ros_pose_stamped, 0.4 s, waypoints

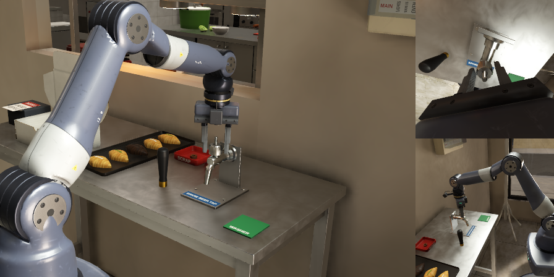R 594 -102 133, 0 0 -100, 39 -92 0, 45. Base. Camera -499 -627 576, 85 42 -33, 46 -89 3
pose: {position: {x: 0.5938, y: -0.1022, z: 0.1335}, orientation: {x: -0.980, y: -0.201, z: -0.001, w: 0.001}}
gripper: {position: 0.0448}
base: {forward: 0.0000, left: 0.0000, turn_left: 0.000}

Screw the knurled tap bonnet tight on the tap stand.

pose: {position: {x: 0.5942, y: -0.1019, z: 0.1339}, orientation: {x: -0.834, y: -0.552, z: -0.003, w: 0.000}}
base: {forward: 0.0000, left: -0.0001, turn_left: 0.000}
